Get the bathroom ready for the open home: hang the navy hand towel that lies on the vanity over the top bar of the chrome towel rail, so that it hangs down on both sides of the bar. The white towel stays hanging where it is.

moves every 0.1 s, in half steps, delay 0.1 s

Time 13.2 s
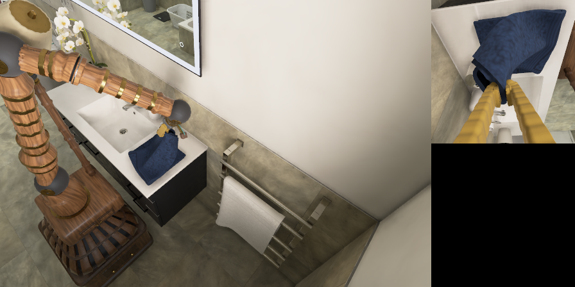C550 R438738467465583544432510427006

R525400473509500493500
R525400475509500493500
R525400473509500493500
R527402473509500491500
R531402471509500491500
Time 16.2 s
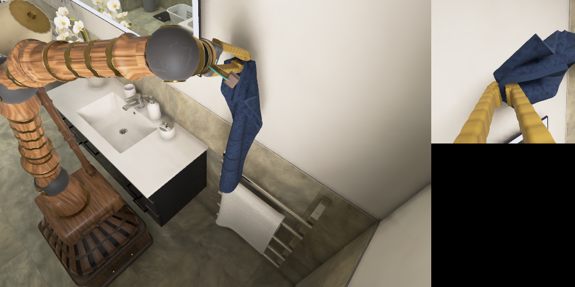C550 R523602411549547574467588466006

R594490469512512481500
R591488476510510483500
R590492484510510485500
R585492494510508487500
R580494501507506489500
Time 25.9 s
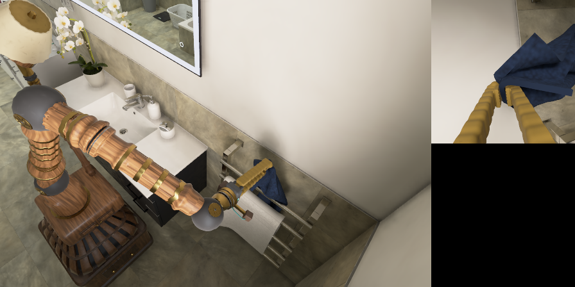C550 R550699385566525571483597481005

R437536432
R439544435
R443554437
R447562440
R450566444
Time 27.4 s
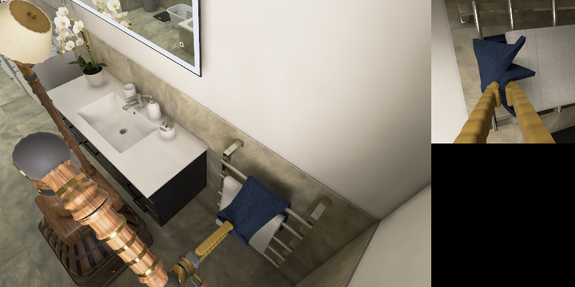C550 R519761351566525571483597481005

R512598516
R520596522
R525592527
R530588534
R538582541
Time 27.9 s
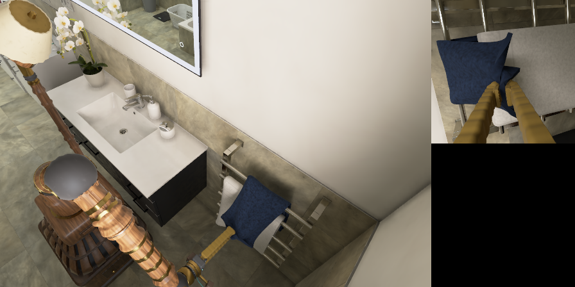C550 R524788357565525571483597481005

R541576545
R545570549
R544564551
R539550545
R534536536
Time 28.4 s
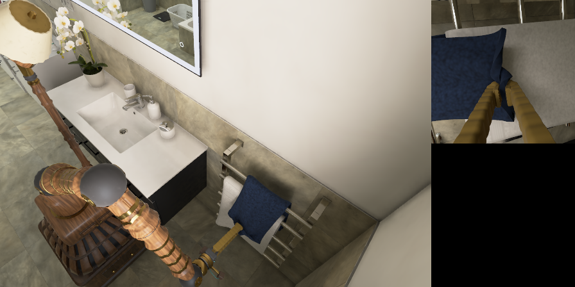C550 R536808370565525572483597481005

R523524527
R514514516
R505506507
hold
hold
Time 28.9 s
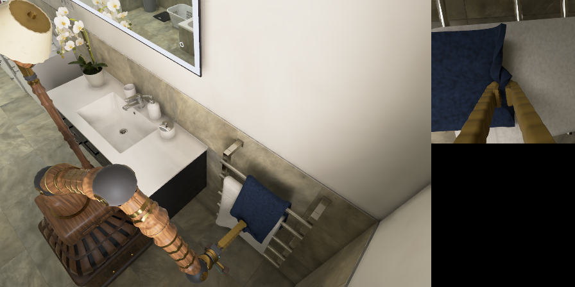C550 R541812375565525571483597481005

R500500500500500500534
hold
hold
hold
hold
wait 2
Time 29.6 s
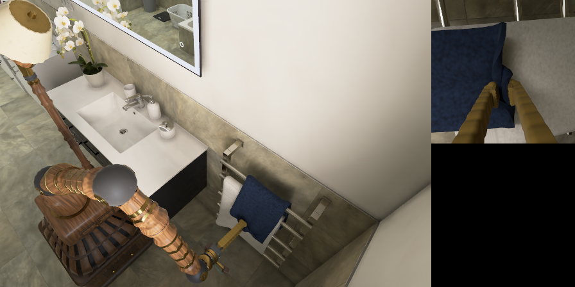C550 R541813375566525571483597481020

hold
hold
hold
R500498498500500500540
R495498493500500500540
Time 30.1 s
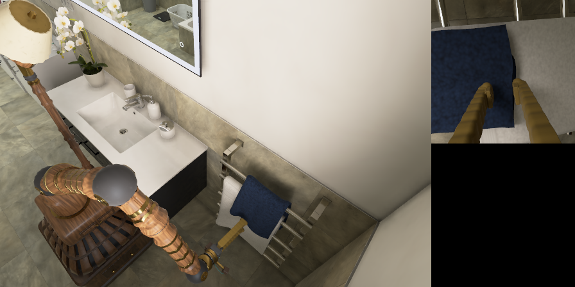C550 R541813375566525571483597481040

R487498486500500500540
R477494475500500500540
R464492462500500500540
R454490446500500500540
R445488439500500500540
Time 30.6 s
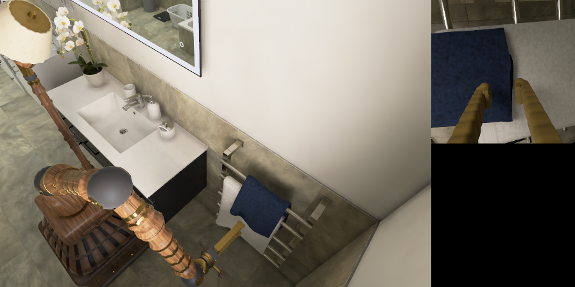C550 R536812370566526571483597481051

R439486435500500502540
R441488435500500502540
R450490444500498500540
R459490455500498500540
R469492468500498500540
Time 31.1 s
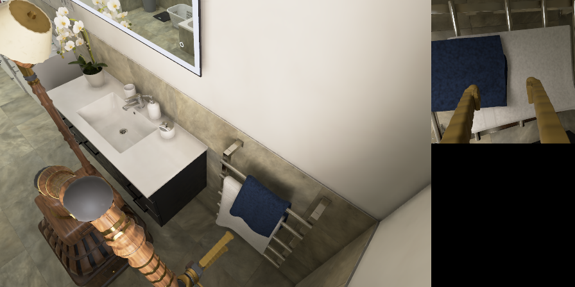C550 R520808353566526571483597481096

R480496480500498500535
R491498489500500500500
hold
hold
hold
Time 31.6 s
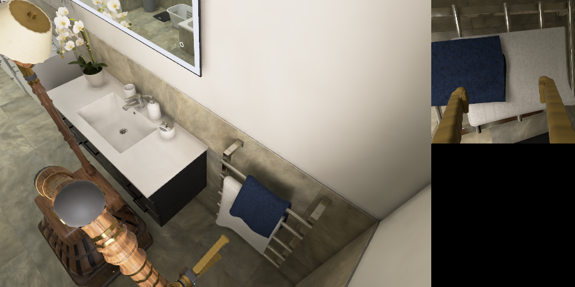C550 R515807347566526571483597481140

hold
hold
hold
hold
hold
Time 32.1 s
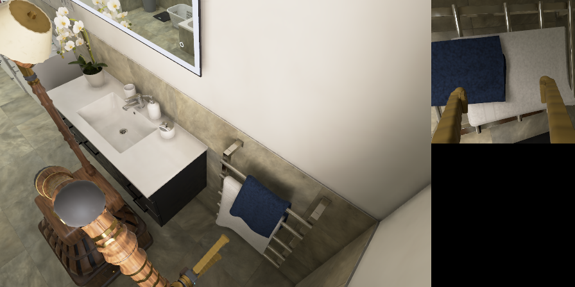C550 R515807348566526571483597481140

hold
hold
hold
hold
hold
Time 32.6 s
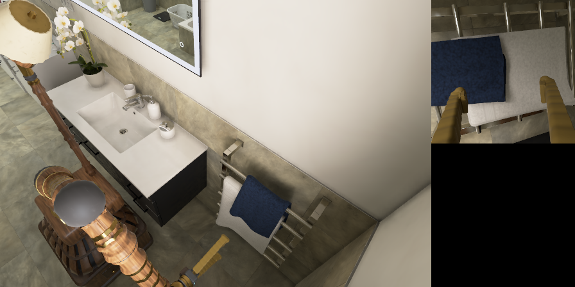C550 R515807348566526571483597481140

done
